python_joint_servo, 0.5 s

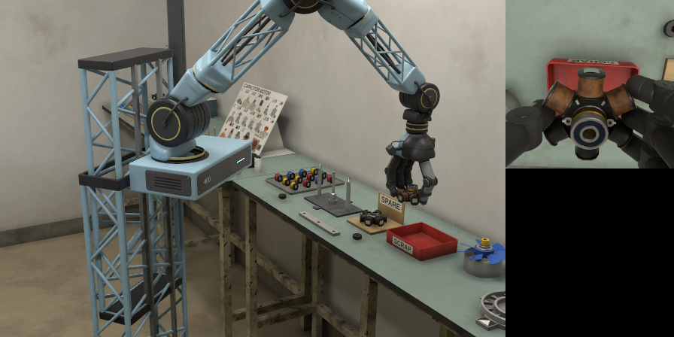R joints 1 40 34 104 -31 45 -92, 655 277 184, 0 0 -100, -78 62 0, 62, tips 0 -45 175, 30 41 178, 0 41 178, -30 41 178. Torso joints 562. Base. Camera 969 -1486 793, -40 87 -30, 91 42 -1
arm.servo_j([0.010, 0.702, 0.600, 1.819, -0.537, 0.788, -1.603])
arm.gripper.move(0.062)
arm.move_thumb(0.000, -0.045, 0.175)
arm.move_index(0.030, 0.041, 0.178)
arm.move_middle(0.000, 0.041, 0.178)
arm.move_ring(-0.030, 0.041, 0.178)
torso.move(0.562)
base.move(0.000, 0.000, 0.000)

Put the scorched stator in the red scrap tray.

arm.servo_j([-0.069, 0.806, 0.554, 1.739, -0.583, 0.756, -1.560])
arm.gripper.move(0.047)
arm.move_thumb(0.000, -0.012, 0.167)
arm.move_index(0.030, 0.021, 0.174)
arm.move_middle(0.000, 0.022, 0.174)
arm.move_ring(-0.030, 0.021, 0.174)
